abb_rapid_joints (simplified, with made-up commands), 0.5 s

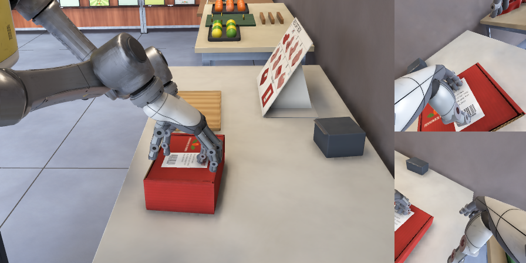R joints 54 70 -72 131 38 -67 91, 576 -232 206, -6 15 -99, 99 -10 -7, 104, tips 9 -10 133, 25 110 136, 6 113 135, -11 113 132. L joints 35 13 -54 107 13 -95 64, 558 -39 106, -14 -7 -99, -99 10 13, 68, tips 11 -7 134, 25 -94 135, 6 -89 134, -11 -95 131. Torso joints 810. Base. Camera 653 -1010 627, -6 90 -43, 100 5 -3
T_ROB_R: MoveAbsJ [53.6,70.4,-71.5,130.6,38.0,-67.4,91.2], v10, fine, tool0;
T_ROB_R: g_MoveTo 103.7;
T_ROB_R: Set_thumb [8.8,-9.9,132.6];
T_ROB_R: Set_index [24.6,109.6,135.7];
T_ROB_R: Set_middle [6.4,113.2,135.4];
T_ROB_R: Set_ring [-11.2,113.4,131.6];
T_ROB_L: MoveAbsJ [35.2,12.8,-53.7,106.7,13.0,-94.6,63.8], v10, fine, tool0;
T_ROB_L: g_MoveTo 68.1;
T_ROB_L: Set_thumb [11.5,-7.3,134.3];
T_ROB_L: Set_index [24.7,-93.8,135.2];
T_ROB_L: Set_middle [6.1,-89.4,134.3];
T_ROB_L: Set_ring [-11.4,-95.4,131.5];
Set_torso [809.6];
Set_base [0.0,0.0,0.0];

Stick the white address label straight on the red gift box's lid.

T_ROB_R: MoveAbsJ [53.7,70.4,-71.5,130.6,38.2,-67.4,91.2], v10, fine, tool0;
T_ROB_R: g_MoveTo 103.4;
T_ROB_R: Set_thumb [8.7,-10.5,132.7];
T_ROB_R: Set_index [24.8,112.8,134.7];
T_ROB_R: Set_middle [6.5,113.2,135.9];
T_ROB_R: Set_ring [-11.1,112.7,131.6];
T_ROB_L: MoveAbsJ [36.3,13.4,-53.1,108.4,14.7,-96.7,64.2], v20, fine, tool0;
T_ROB_L: g_MoveTo 75.1;
T_ROB_L: Set_thumb [11.6,-7.3,134.3];
T_ROB_L: Set_index [24.5,-95.3,135.5];
T_ROB_L: Set_middle [6.6,-102.3,136.1];
T_ROB_L: Set_ring [-11.3,-95.5,131.5];
Set_base [0.1,0.0,0.0];
